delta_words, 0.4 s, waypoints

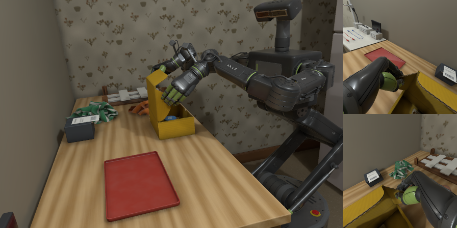R -112 272 1230, -47 68 -55, -77 -2 64, 0, tips 14 40 124, 20 51 125, 5 54 125, -13 55 122, -28 50 109. L -45 274 966, -68 69 26, 38 2 93, 0, tips 15 -39 124, 21 -50 125, 3 -52 124, -13 -53 122, -27 -49 109. Base. Camera 456, -3 33 94, 100 8 0

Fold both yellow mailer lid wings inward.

R right 27 down 10 near 18 tipnear 1 cw 4 tipleft 5t505532483i499482491m500493496r501492496l500501500 L right 15 down 10 away 30 tipnear 1 ccw 4 tipleft 5t505469485i498518491m501508495r501508497l500499500 B500500500
